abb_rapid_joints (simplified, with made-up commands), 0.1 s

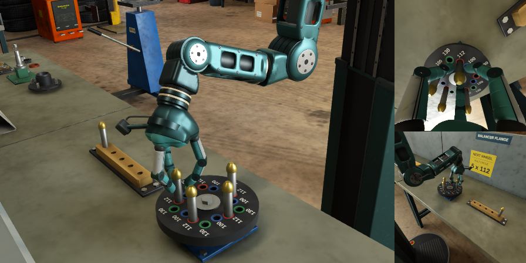R joints -17 2 106 18 -73 155, 423 139 111, -2 1 -100, -74 -67 1, 25, tips 0 -22 151, 17 10 151, -18 10 152. Torso joints 816. Base. Camera 533 810 547, -20 -88 -44, -97 25 -5
MoveAbsJ [-16.6,2.3,106.5,17.8,-73.3,155.0], v10, fine, tool0;
g_MoveTo 25.3;
Set_thumb [0.0,-22.3,151.3];
Set_index [17.3,10.0,151.1];
Set_middle [-17.8,10.3,151.8];
Set_torso [816.3];
Set_base [0.0,0.0,0.0];

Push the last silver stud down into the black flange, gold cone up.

MoveAbsJ [-16.7,2.8,108.5,17.6,-75.6,155.9], v80, fine, tool0;
g_MoveTo 30.5;
Set_thumb [0.0,-23.3,152.3];
Set_index [19.3,11.7,151.3];
Set_middle [-20.8,12.0,152.5];
